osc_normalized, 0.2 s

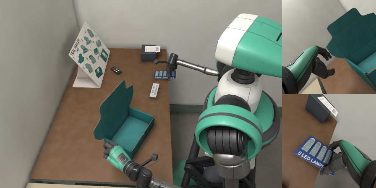R 412 -504 16, -5 -1 -100, 32 -95 -1, 81, tips 15 -4 125, 23 92 126, 6 91 125, -10 40 61, -21 39 55. L 450 250 139, 67 -25 -69, -66 23 -72, 39, tips 15 -20 124, 24 -74 125, 7 -74 126, -10 -40 66, -21 -39 60. Base. Camera 107 677 1028, 29 -65 -71, -92 -39 -2

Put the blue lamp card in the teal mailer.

[0.046, 0.016, 0.030, 0.000, 0.000, 0.000, -0.38, 0.000, 0.000, 0.000, 0.000, 0.000, 0.000, 0.000, 0.000, 0.000, 0.001, 0.006, -0.008, 0.001, -0.001, -0.006, 0.000, 0.000, 0.000, 0.000, 0.000, 0.000, 0.19, 0.000, 0.000, 0.000, 0.000, 0.000, 0.000, 0.000, 0.000, 0.000, 0.000, 0.000, 0.000, 0.000, 0.000, 0.000, 0.000, 0.000, 0.000]
